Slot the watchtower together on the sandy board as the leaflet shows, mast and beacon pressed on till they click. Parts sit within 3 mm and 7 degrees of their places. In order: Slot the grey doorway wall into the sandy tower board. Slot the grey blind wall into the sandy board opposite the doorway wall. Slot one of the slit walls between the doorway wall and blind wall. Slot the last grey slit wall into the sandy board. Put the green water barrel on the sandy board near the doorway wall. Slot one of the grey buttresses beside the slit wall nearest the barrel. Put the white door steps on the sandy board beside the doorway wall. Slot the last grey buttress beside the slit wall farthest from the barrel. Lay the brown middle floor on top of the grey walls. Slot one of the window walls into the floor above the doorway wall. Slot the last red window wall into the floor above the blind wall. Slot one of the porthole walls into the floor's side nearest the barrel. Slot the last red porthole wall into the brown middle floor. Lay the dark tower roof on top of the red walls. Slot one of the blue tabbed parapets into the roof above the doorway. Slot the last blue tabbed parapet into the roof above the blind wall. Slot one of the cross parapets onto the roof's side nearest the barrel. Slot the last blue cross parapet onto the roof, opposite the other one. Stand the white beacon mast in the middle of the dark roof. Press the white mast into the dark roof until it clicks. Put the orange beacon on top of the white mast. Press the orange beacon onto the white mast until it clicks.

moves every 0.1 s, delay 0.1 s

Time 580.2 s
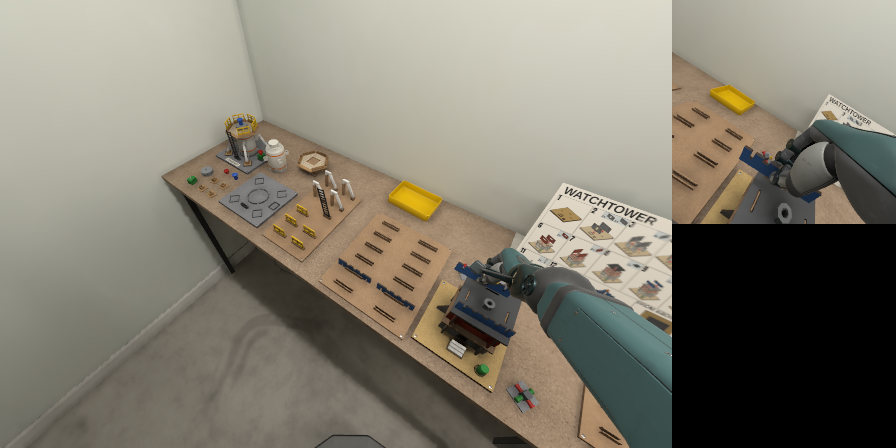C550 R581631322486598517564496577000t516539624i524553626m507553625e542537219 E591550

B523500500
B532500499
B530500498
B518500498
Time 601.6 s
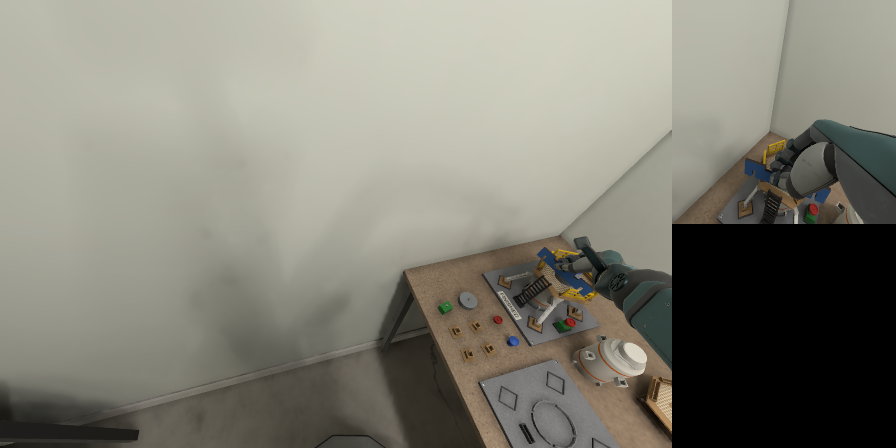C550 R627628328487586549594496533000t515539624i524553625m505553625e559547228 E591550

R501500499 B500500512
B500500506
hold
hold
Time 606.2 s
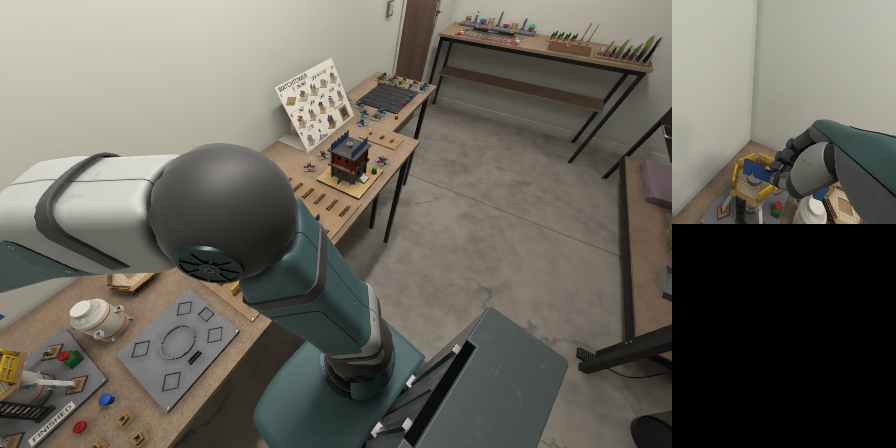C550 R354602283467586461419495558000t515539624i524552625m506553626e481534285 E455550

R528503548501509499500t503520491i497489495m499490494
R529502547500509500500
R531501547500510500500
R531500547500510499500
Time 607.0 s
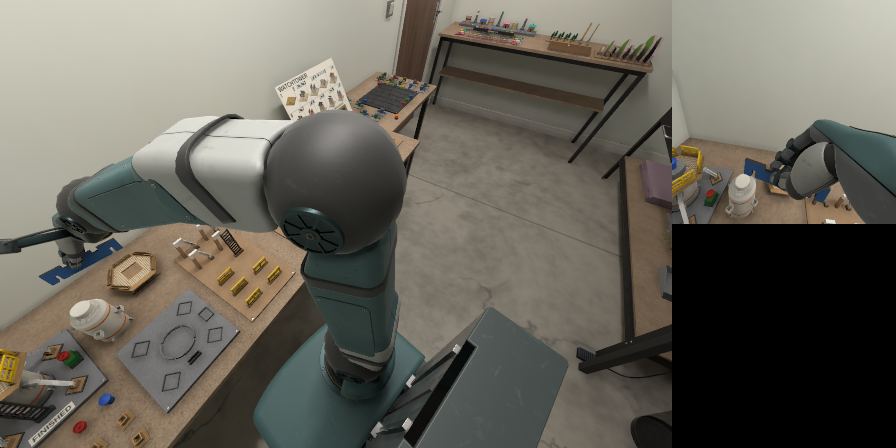C550 R378604319458586472438495578000t515539623i524552625m506553625e498531287 E455550

R532508546500511499500
R533508546501512500500
R534507546501512500500
R534508546500512499500
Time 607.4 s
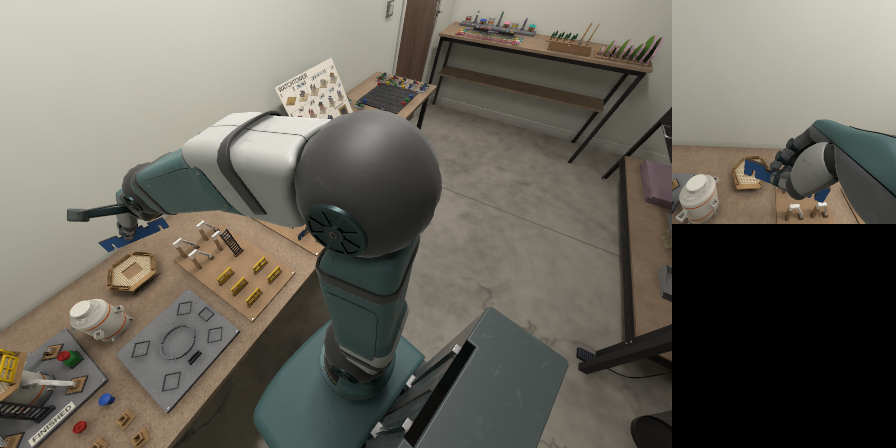C550 R392607338453586480453495588000t515539623i524552625m506553625e504530286 E455550

R532508546500512499500
R532508546501512500500
R533508547501512500500
R532507547500512500500
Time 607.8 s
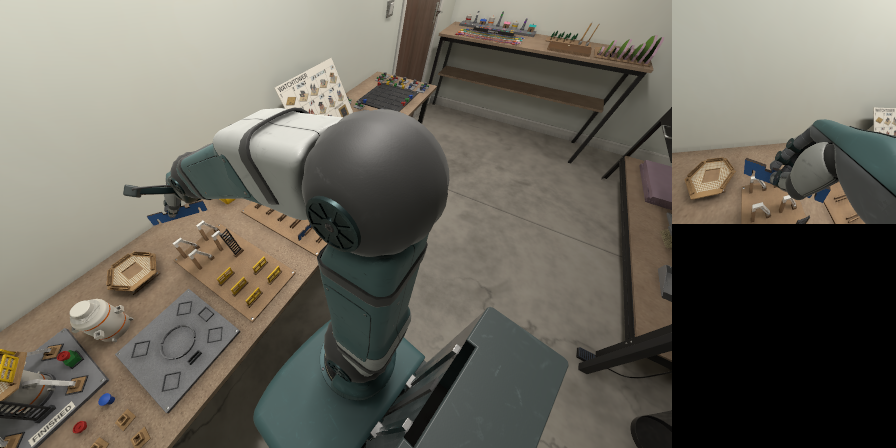C550 R407611359450586490471495596000t515539623i524552625m506553625e504530286 E455550

R532508547500512499500
R533508547500512499500
R533507547501512500500
R532507547501512500500
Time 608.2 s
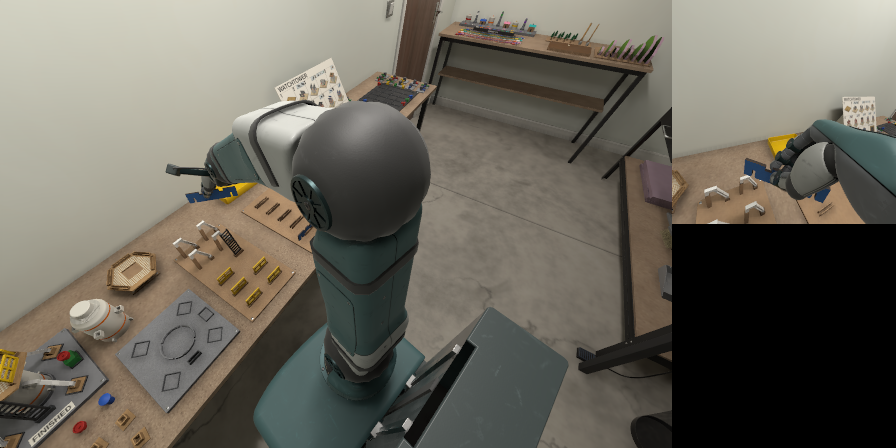C550 R420614379450586499489495599000t515539623i524552625m506553625e502531291 E455550

R532508547501511500500
R532508547501511499500
R533507547500511499500
R534506547500511500500
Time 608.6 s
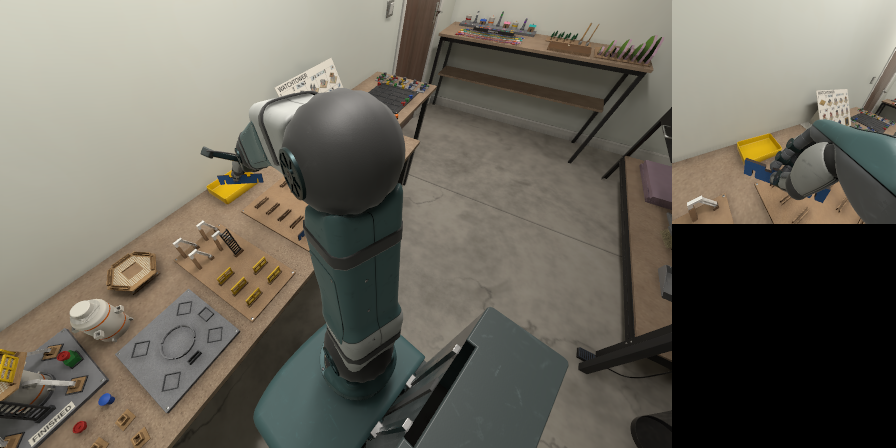C550 R432617396450586506503495600000t515539623i524552625m506553625e500532296 E455550

R534506546501510500500
R535506545501509500500
R535507544501509500500
R536507544500509500500
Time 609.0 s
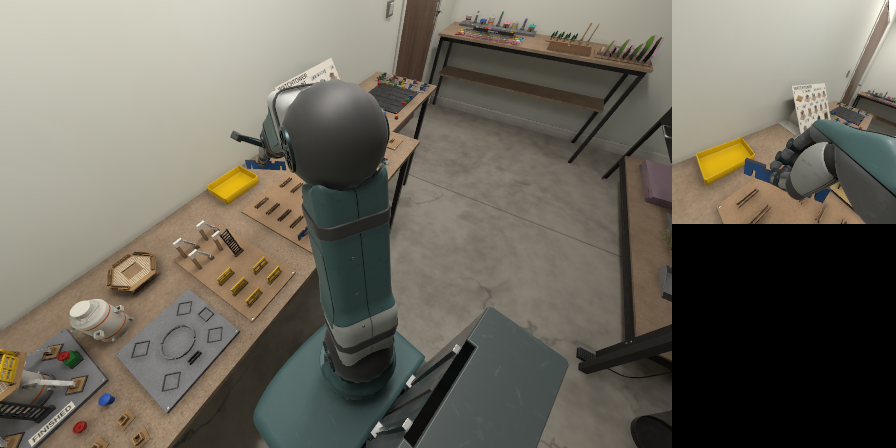C550 R445620415451586513518495598000t515539623i524552625m506553625e498534306 E455550

R536506544500509500500
R536506543501508500500
R537506542501508500500
R538505541500508500500
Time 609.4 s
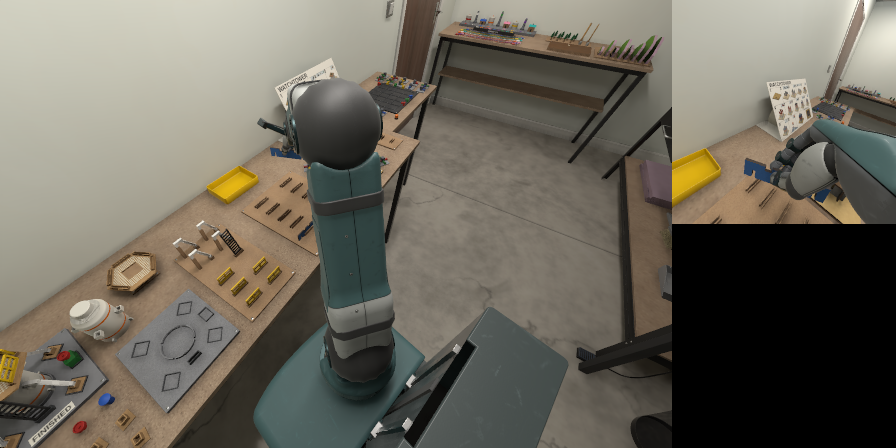C550 R462623435454586520532495595000t515539623i524552625m506553625e499539321 E455550

R538505537500507500500
R525503522501505500500
R510501507
Rt502517494i497490496m500492496
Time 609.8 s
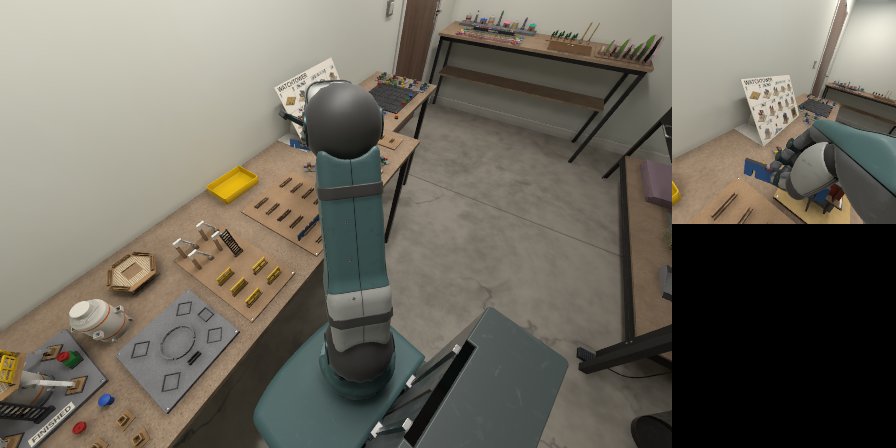C550 R472624445455586523539495592000t515539623i524552625m506553625e500543327 E455550

Rt502513496i498492497m500493497
R504500503
R517502516500503499500
R531504529500506500500
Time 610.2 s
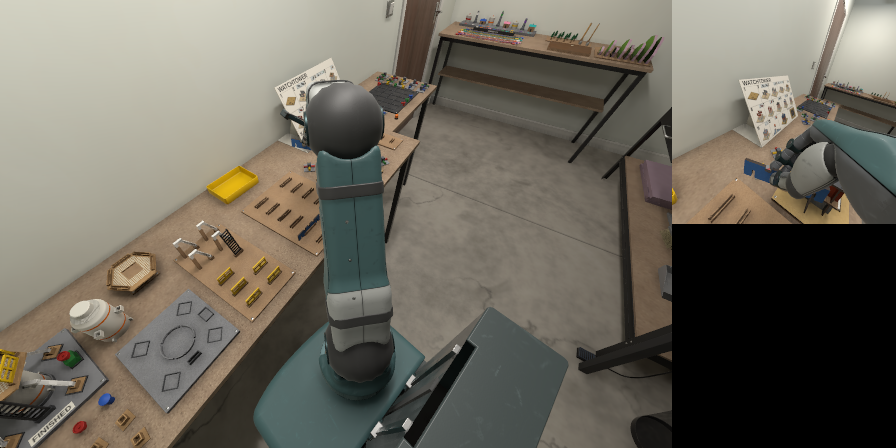C550 R476624449456587525540494591000t515539624i524552625m506553625e501544330 E455550

R538506536500507500500
R540505537500507500500
R540504536501507500500t502516493i498491496m499492495
R541504537501507500500t503518493i497490496m499491495
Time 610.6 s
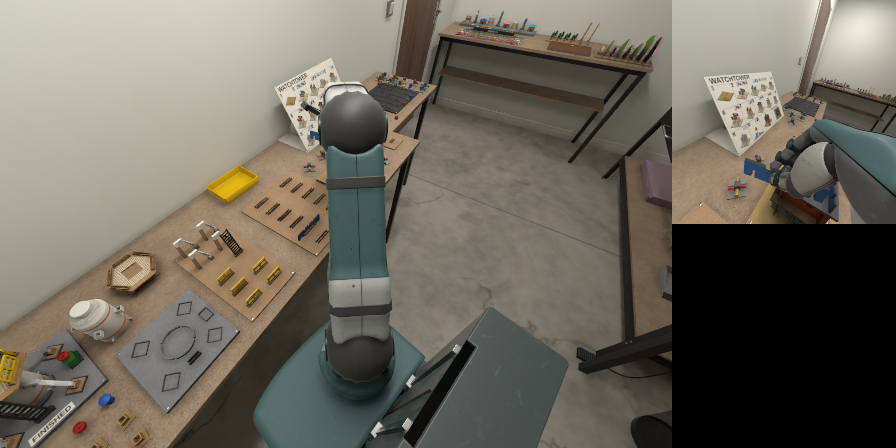C550 R490626462459587528548495587000t515539624i524552625m506553625e504550338 E455550

R542505536500506500500t503520491i497489495m499490494
R543505533500506500500
R542504530501506500500
R538505526501505500500
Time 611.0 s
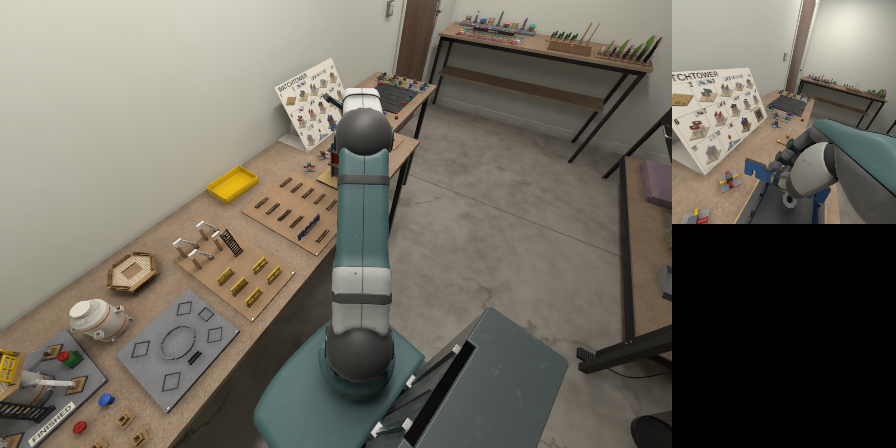C550 R509629479462587532557495582000t515539623i524552625m505553625e511564351 E455550

R525508516501503500500
R511510506t502517494i498490496m500492496
R503506501t502514495i498491496m500493496
Rt502513496i498492497m500494497
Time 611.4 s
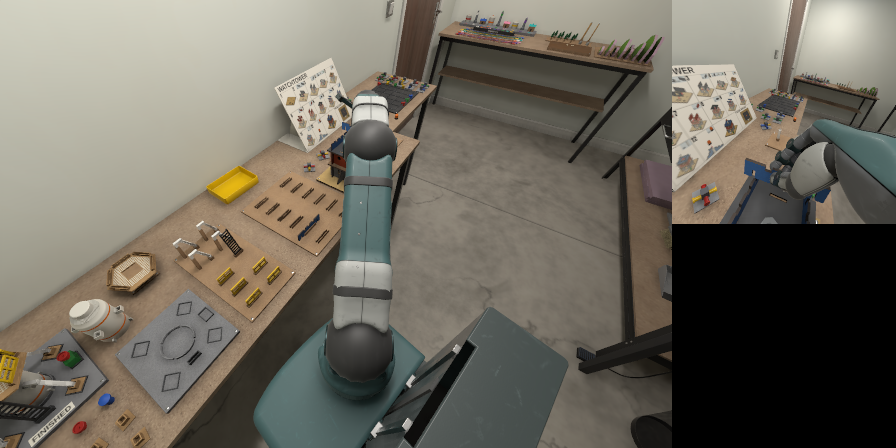C550 R516632484463587534560494580000t515539624i524552625m506553625e514570355 E455550

R501501500500500500500t502514495
hold
hold
hold
hold
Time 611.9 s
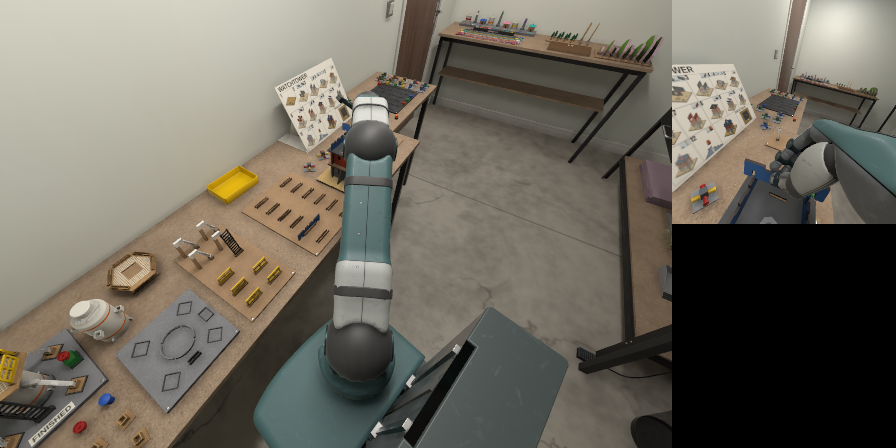C550 R516632484463587534560494580000t515539624i524552625m506553625e514570355 E455550

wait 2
R500500500502502503500
R501501500504504505500
R501502500503503503500
R500501500501501501500
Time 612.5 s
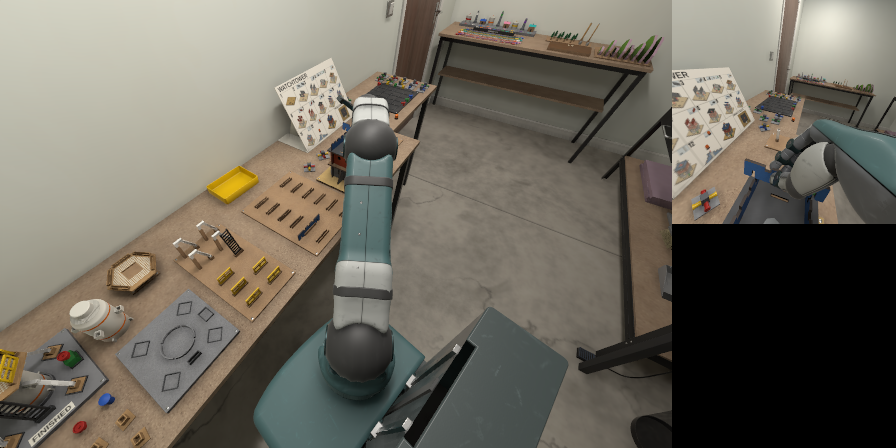C550 R516632484461584538563494578000t515539624i524552625m506553625e514569355 E455550

R500502500
R500502500
R500503500
hold
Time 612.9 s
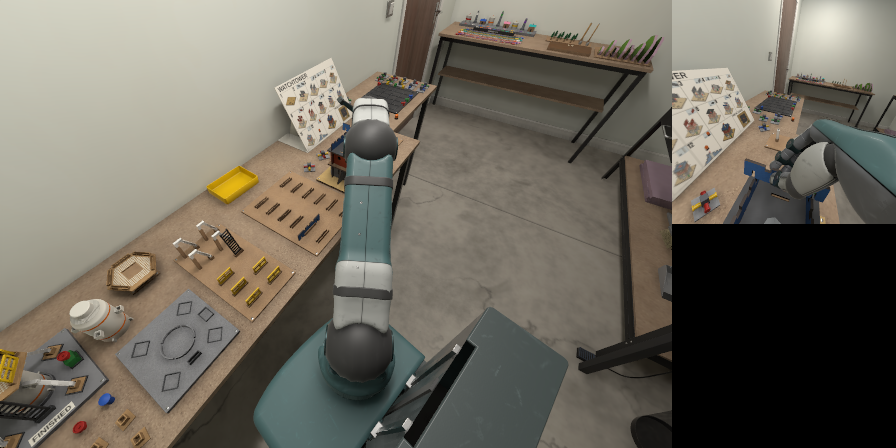C550 R516634484461584539563494577000t515539624i524552625m506553625e514569355 E455550

R501501499
R502501498
hold
hold
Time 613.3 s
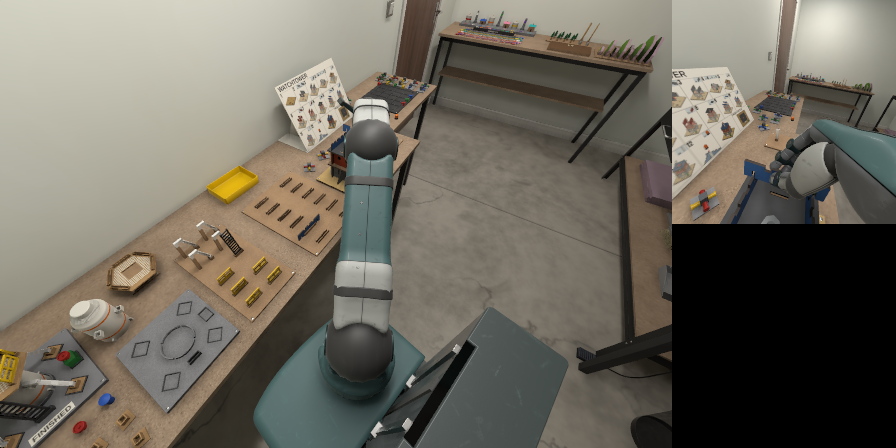C550 R517634483461584539563494577000t515539624i524552625m506553625e514569355 E455550

R500501500
R500502500
R500502500
R500502500
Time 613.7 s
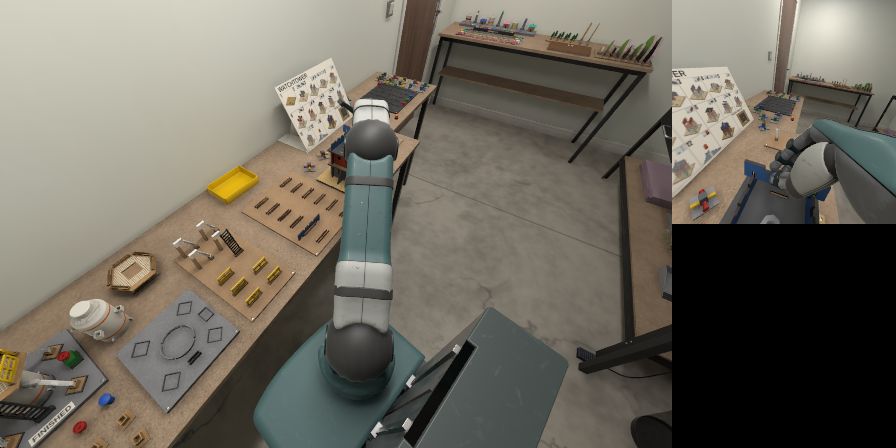C550 R517635483461584539563494577000t515539624i524552625m506553625e514569355 E455550

R499502501498500500500
R499502502497500500500
R499501501498500500500
R499500500499500500500
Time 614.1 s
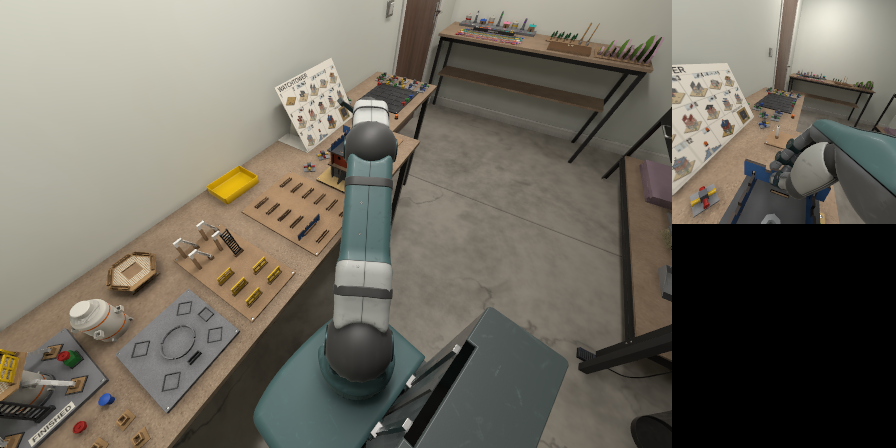C550 R517635484461585536563496577000t515539624i524552625m506553625e514570356 E455550

R499500500
hold
hold
hold
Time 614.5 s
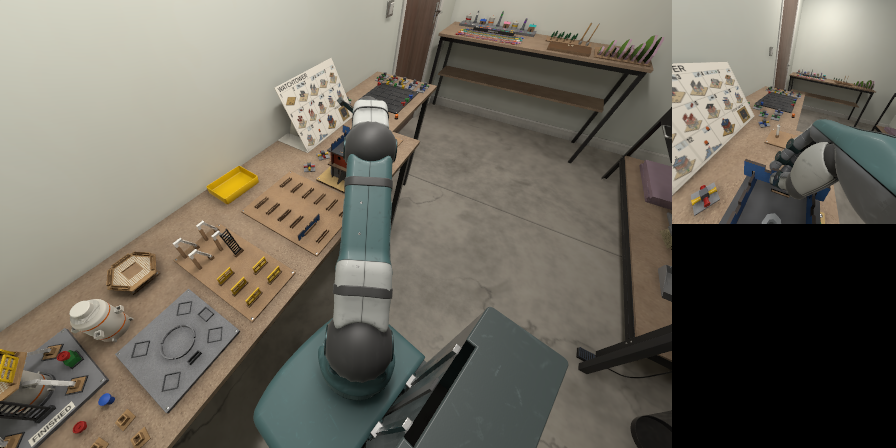C550 R516635484461585536563496578000t515539624i524552625m506553625e514571356 E455550

R501501501500501501500
R501502502500502502500
R501503502
hold
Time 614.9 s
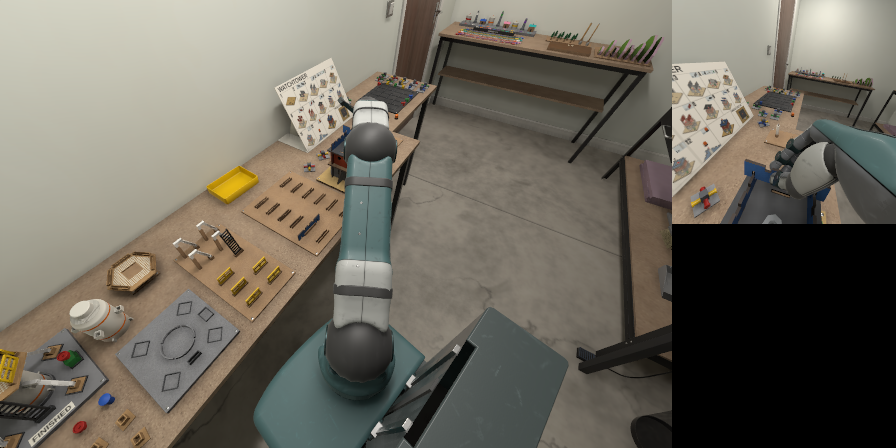C550 R517636484460584536564498576000t515539624i524552625m506553625e514572356 E455550

R500501500
hold
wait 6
R500501500501499499500
R500501500502499499500
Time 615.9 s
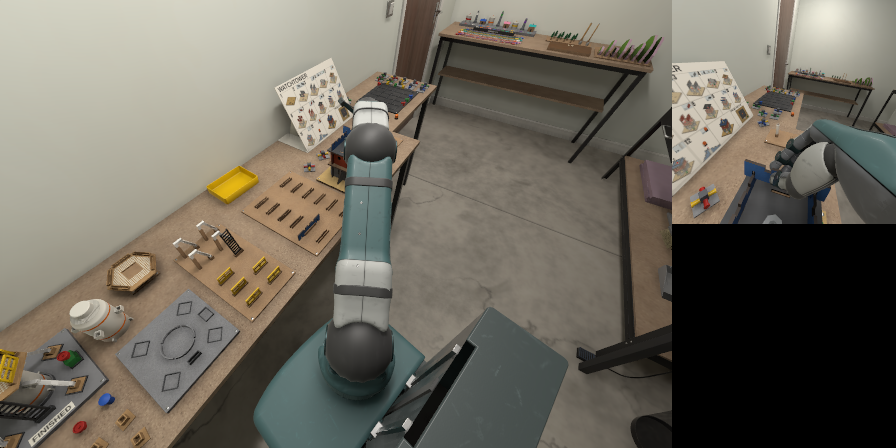C550 R517636484460584537564497577000t515539624i524552625m506553625e514572356 E455550

R500502499502499499500
R500503499
R500503500
R499502501
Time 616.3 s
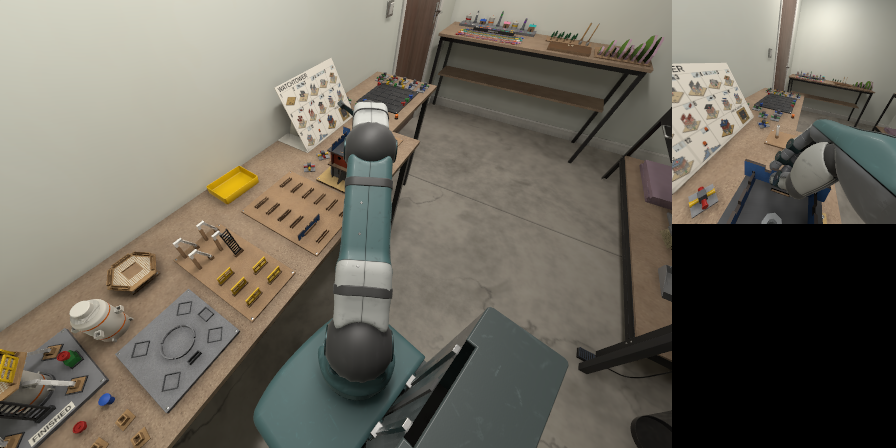C550 R517637484461584538563495577000t515539624i524552625m506553625e514571356 E455550

R499502501
R500502501
R500502500
hold
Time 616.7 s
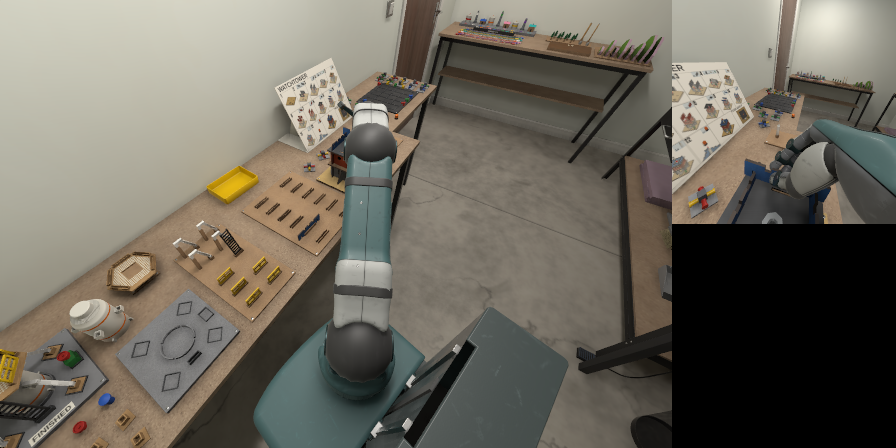C550 R517638485461584538563495577000t515539624i524552625m506553625e514572357 E455550

R499502500
R499503500
Rt503516494i497490496m500493497
Rt503519493i497489495m500492496
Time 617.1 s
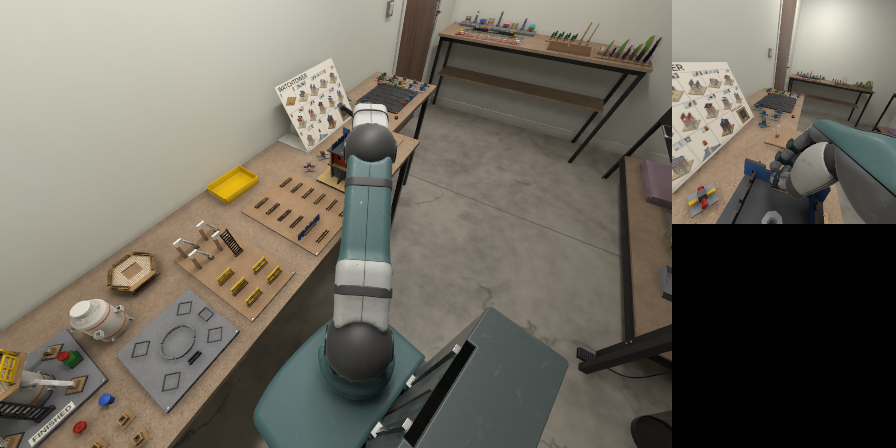C550 R517639484461584538563495577000t515539624i524552625m506553625e514572357 E455550

Rt503521491i497488494m499491495
hold
hold
Rt503518493i496489496m500492496
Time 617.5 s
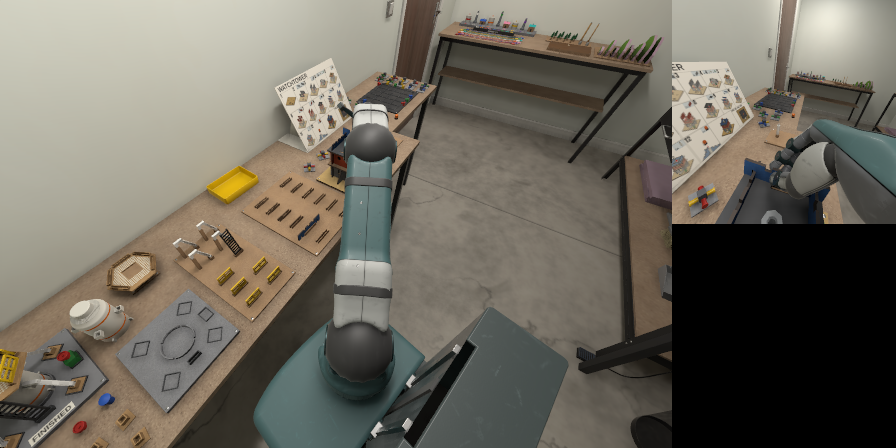C550 R517639484461584538563495577000t515539624i525552625m506553625e514572357 E455550

Rt503520492i496488495m500490495
hold
hold
R501501500
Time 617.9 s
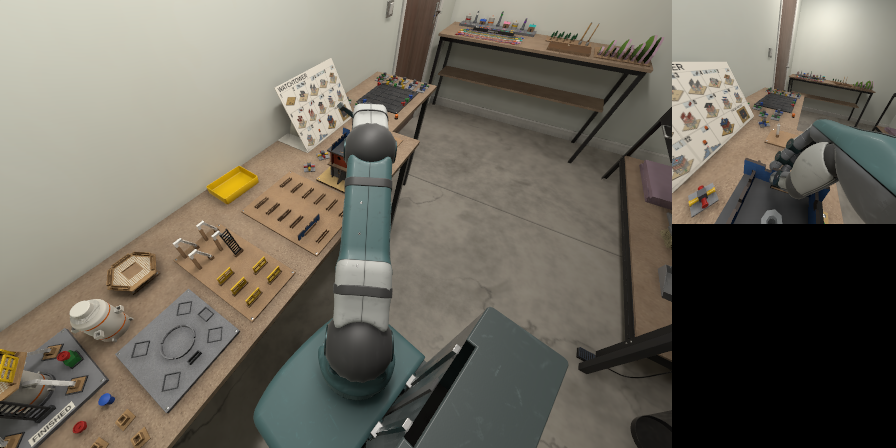C550 R517639484461584538563495577000t515539624i524552625m507553625e514572357 E455550

hold
hold
R500501500t503517493i497490495m498492496
R500502500t503514495i497492496m499494497
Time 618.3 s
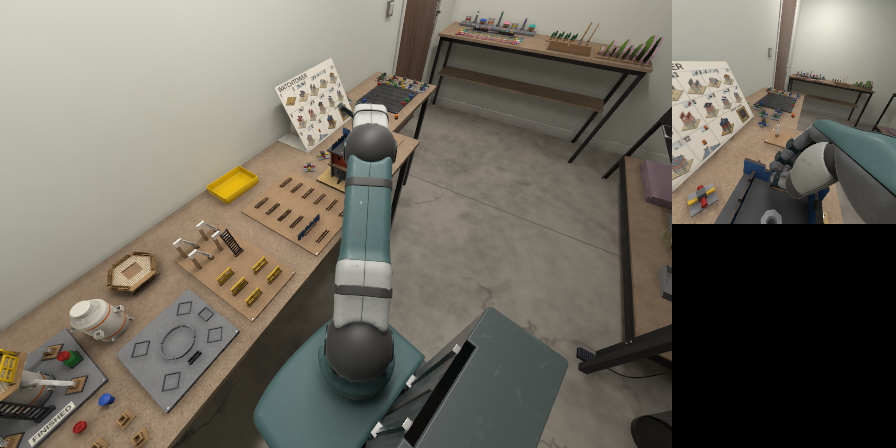C550 R517639484461584538563495577000t515539624i524552625m507553625e514572356 E455550

Rt503516494i497491496m499493496
R500502500t503515494
Rt503517493i497490496m499492496
Rt503519492i497488495m499491495
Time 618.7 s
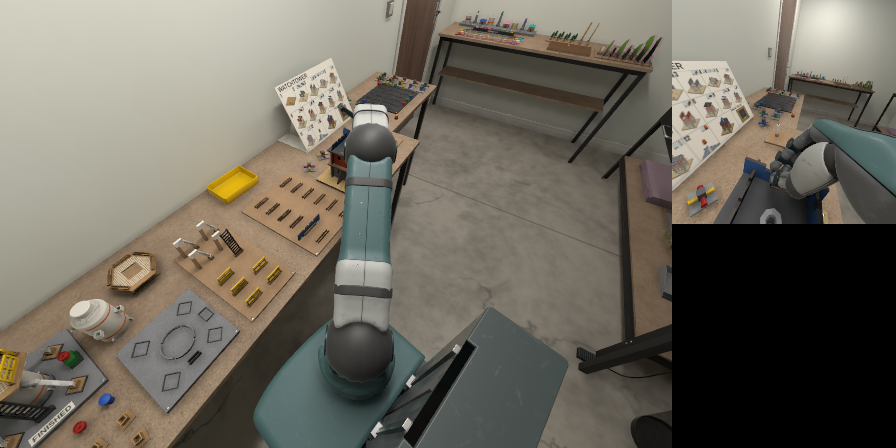C550 R517639484461584538563495577000t515539623i524552625m507554625e514572357 E455550

Rt503520492m499490495
hold
hold
hold
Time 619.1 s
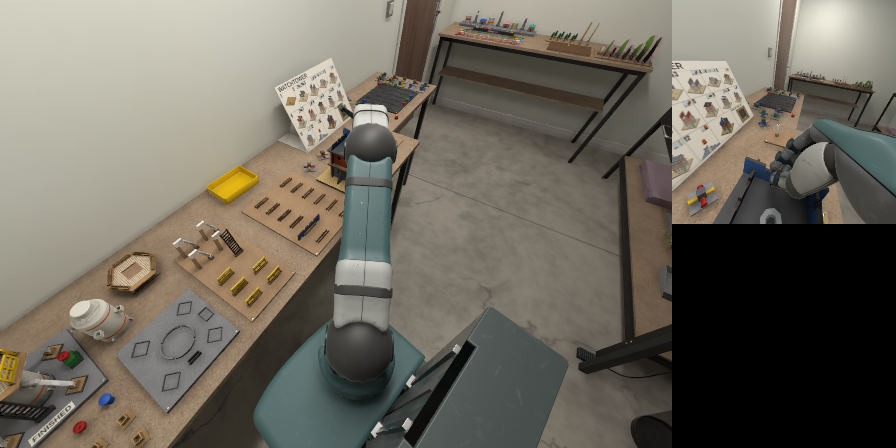C550 R517639484461584538563495577000t515539624i524552625m507553625e514572357 E455550

hold
R500501501
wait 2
R500501500
R501501500
hold
R502501501t503517493i497490495m499491495
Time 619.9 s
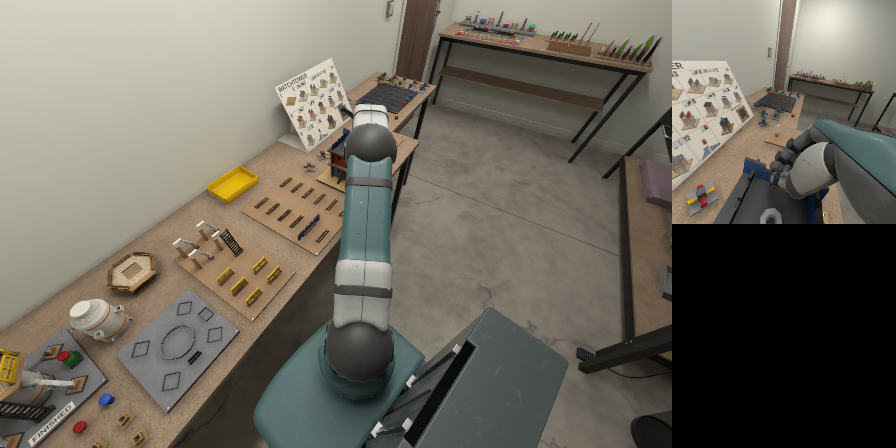C550 R517640484461584538563495577000t515539624i524552625m507553625e514572357 E455550

Rt503515494i497491496m499492496
hold
Rt503517493i498490496
R500501500t503515494i498491497
R499502499t502514495i498492497m498493497
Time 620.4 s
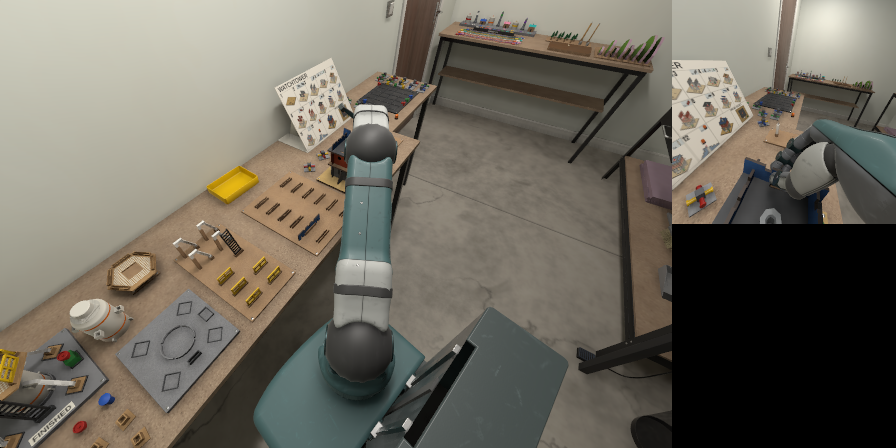C550 R517640484461584538564495577000t515539624i524552625m507553625e514572357 E455550

Rt502515494i498491496m498493496
R499502499t503517493i498490495m499491495
R500502500t503515495i498491497m500492496
Rt503517493i497490496m499491495
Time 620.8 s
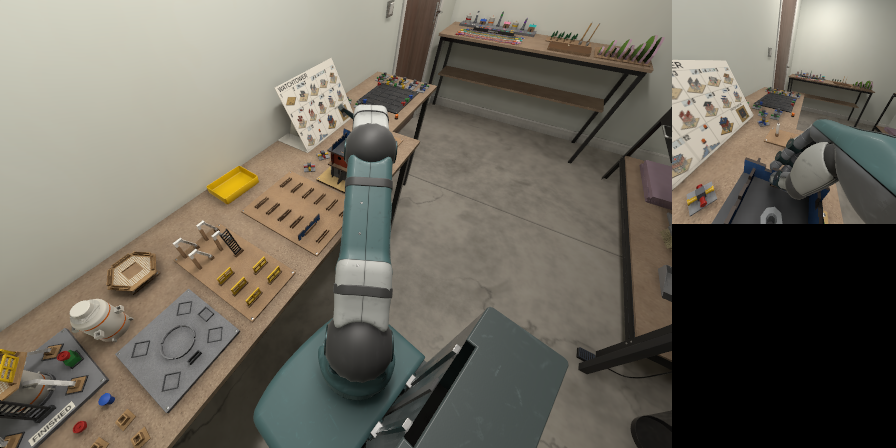C550 R517640484461584538563495577000t515539623i524552625m507554625e514572357 E455550

Rt503519492m498490495
Rt503520492i497489495
hold
R500501501499500500500
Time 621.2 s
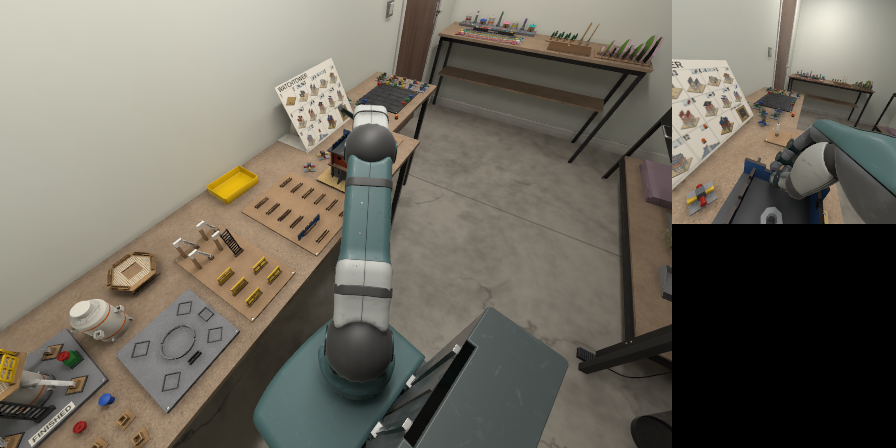C550 R517640484461584538563495577000t515539624i523552625m505553625e514572357 E455550

R499501502495498498500t503517493i498490496m500491496
R498502504491496497500t503519492m500491495
R498504503493497498500t503520491i498489495m500490494
R499506501m500490495
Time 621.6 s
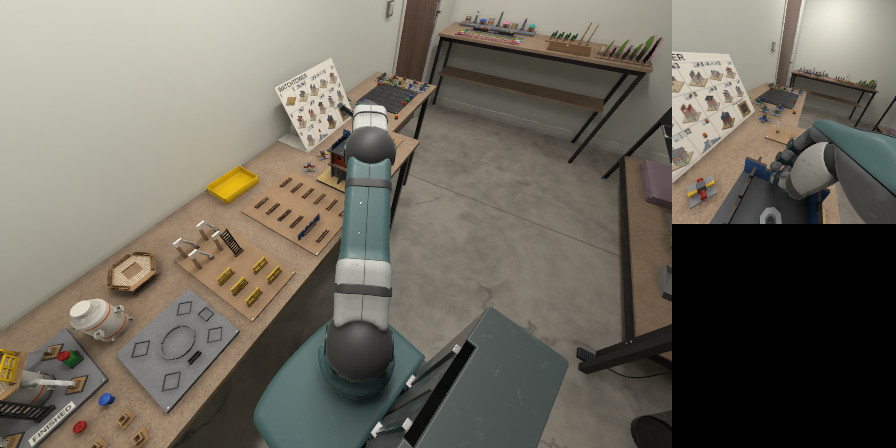C550 R517640485462587531561499579000t515539624i523552625m505553625e514575359 E455550

R498507500
R498508501
R498508501
hold
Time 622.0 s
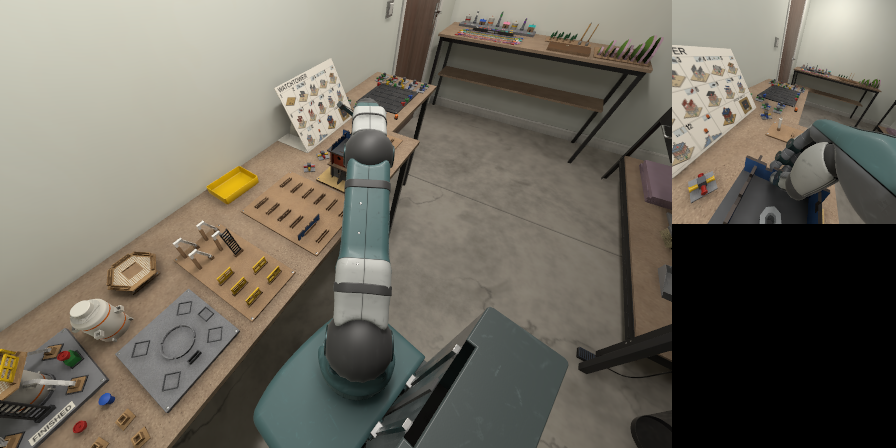C550 R516641485462588529560500580000t515539623i524552625m506553625e514576360 E455550

R498508501
hold
hold
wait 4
R498506503497498499500
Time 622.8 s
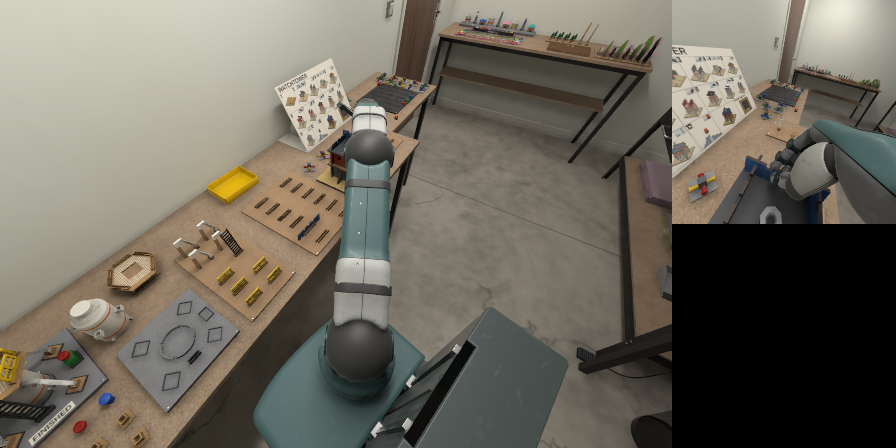C550 R516641485462588529560500580000t515539623i524552625m506553625e514576360 E455550

R497505504495497498500
R498505503
R499506502
R499508501
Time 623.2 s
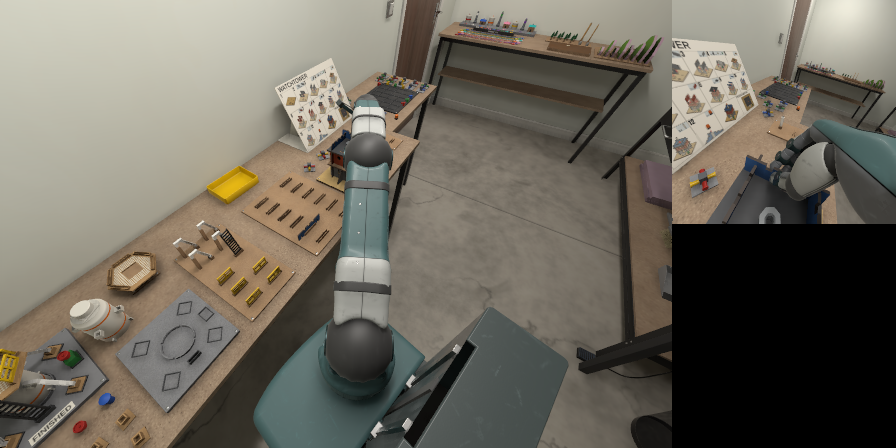C550 R516641486463590525559502581000t515539623i524552625m506553625e514579361 E455550

R498510501
hold
hold
hold
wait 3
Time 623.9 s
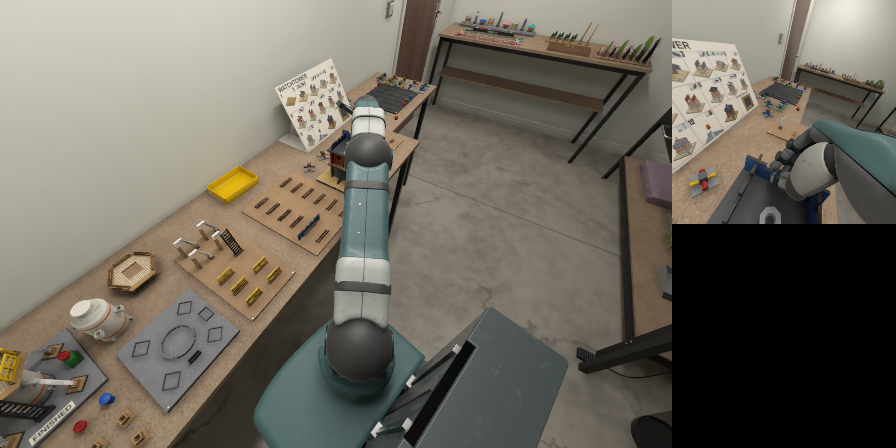C550 R516641486463589525559501581000t515539623i524552625m506553625e514579361 E455550

hold
R499507502498499499500
R498505503498498499500
hold
R499506502
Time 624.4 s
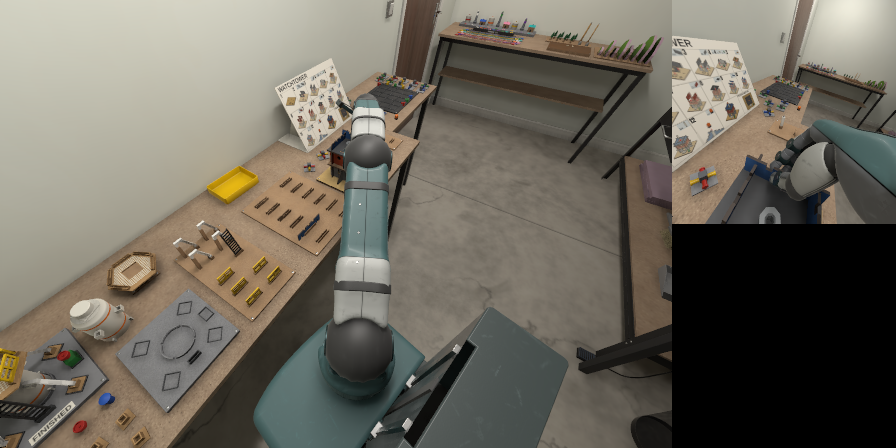C550 R516641486464590524557502582000t515539623i524552625m506553625e514580361 E455550

R499508502
R499510502
hold
hold
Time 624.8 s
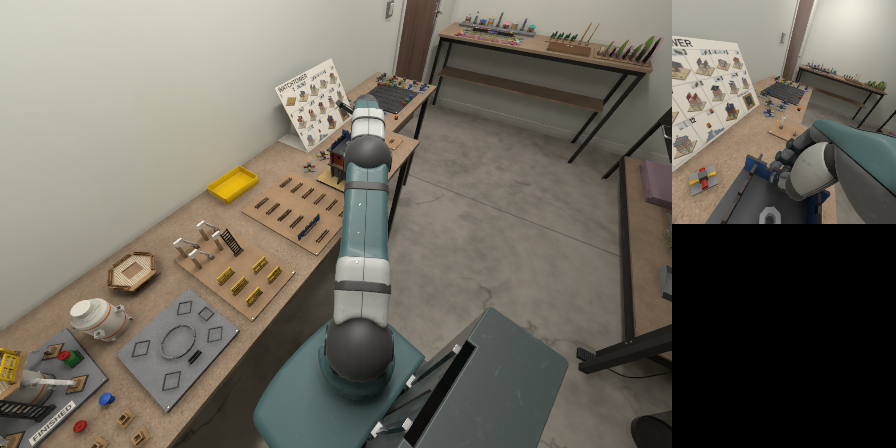C550 R516641486464590524557501582000t515539623i524552625m506552625e514581362 E455550

hold
Rt501520492
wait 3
R500507502499499499500
R500505502
R500505502
R500506502
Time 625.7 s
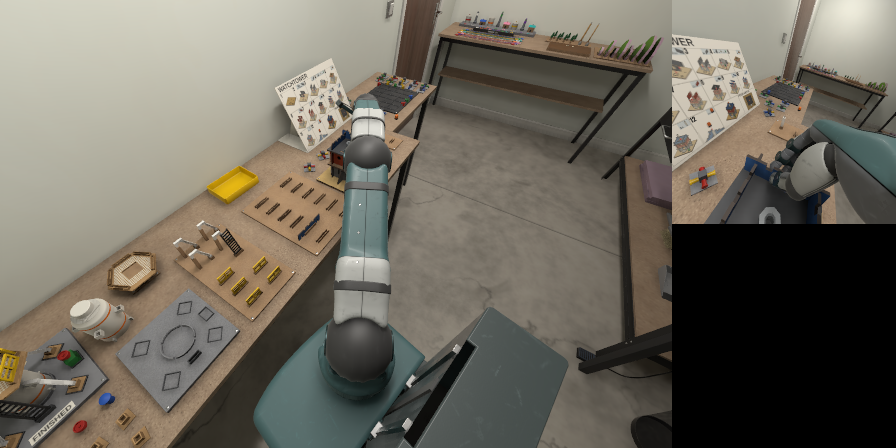C550 R516641486464590523557501582000t515539623i524552625m506552625e514581362 E455550

R500508501
R499510501
R499510501
hold
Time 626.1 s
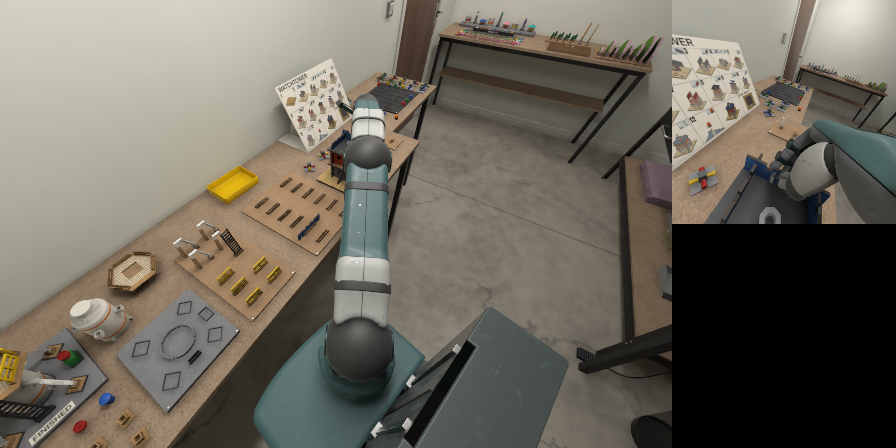C550 R516641487464590523557501582000t515539623i524552625m506552625e514581362 E455550

hold
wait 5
R499512502t502525489i496487494m499490494
R499514502t504536480i495481490m499484490
Rt505537479
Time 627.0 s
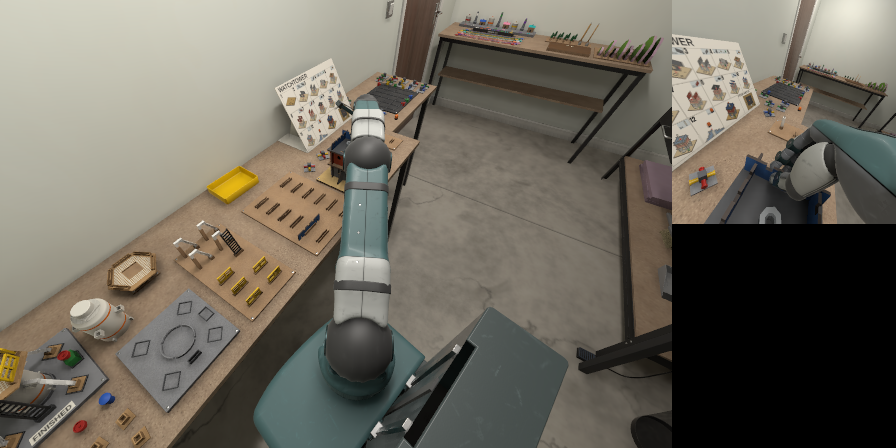C550 R516642487464590524557501582000t515539623i523551625m506552624e514582362 E455550

Rt506538478m500483489
Ri496481490
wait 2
R499507501
R498504501t504529485i496486493m500487492
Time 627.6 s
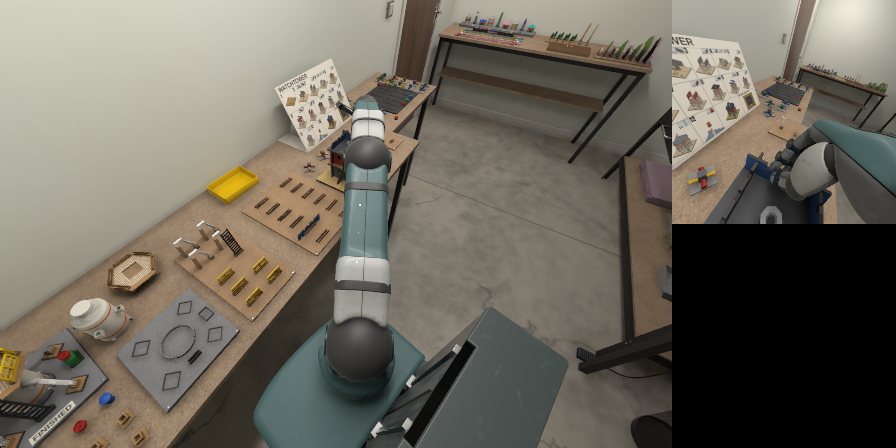C550 R516642487464590523557501582000t515539623i524551625m505552624e514582362 E455550

R499503502t501511496i499495498m500495498
Rt500499500i501501500m500501500
Rt501497500i501503500m500503500
Rt501496500i500505500m500505500
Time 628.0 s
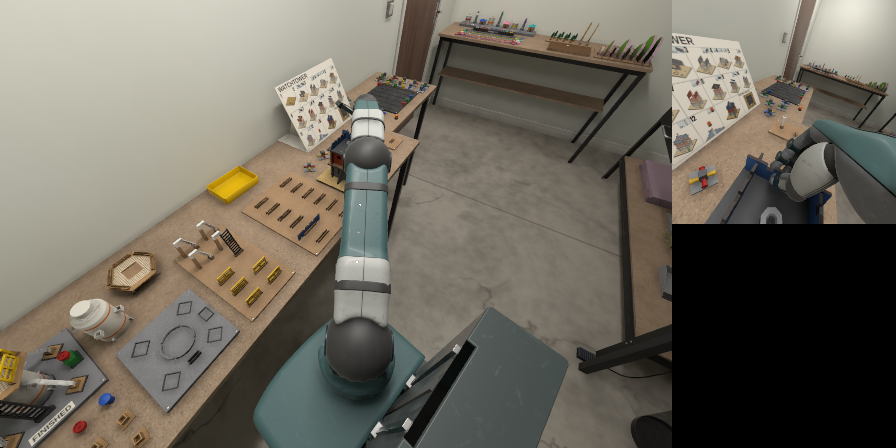C550 R516642487464591523557502582001t515537623i524552625m505553624e514582362 E455550

Rt501493500i501511500m501510500
R501499500t500492501i501509501m501508501
Rt500495501
Rt500500501m501502501
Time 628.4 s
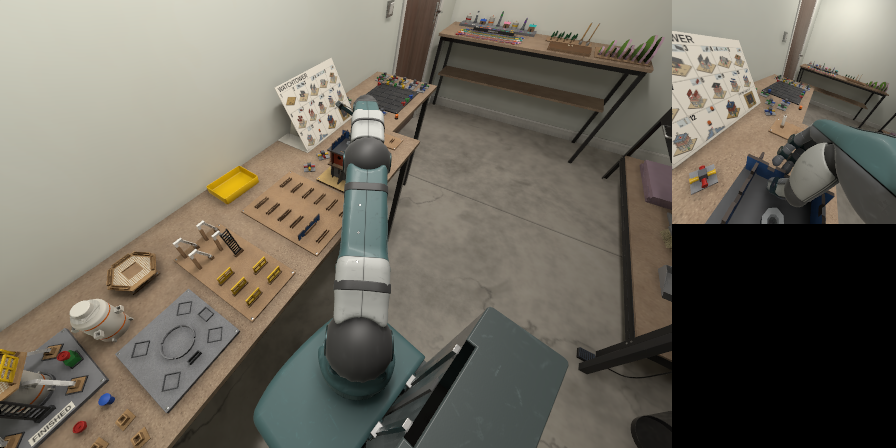C550 R516643486464591523557502582018t515529624i524563626m505562625e514582362 E455550

hold
Rt500502500
hold
hold
R500487500
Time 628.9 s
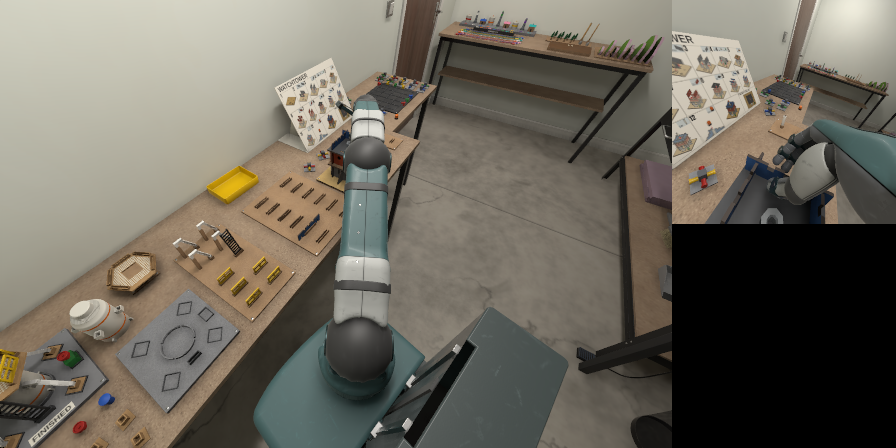C550 R516643486464591523557502582017t515531624i524563626m506563625e514582362 E455550

R499475499t500501500i500498500
R498473496500498499500t500506499i499496499m500498499
R496479492500496497500t500501500i500498500m500499500
R491491484500492494500
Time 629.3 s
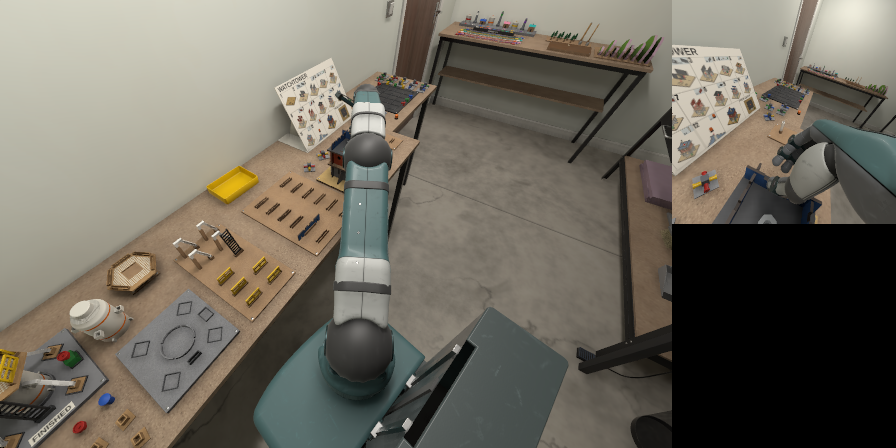C550 R515634485465591522555501583013t515533624i524560625m506562625e514579360 E455550

R487501476501489491500i500501500
R484507471501487490500t500499500
R483509469500486489500
R484510469500486489500
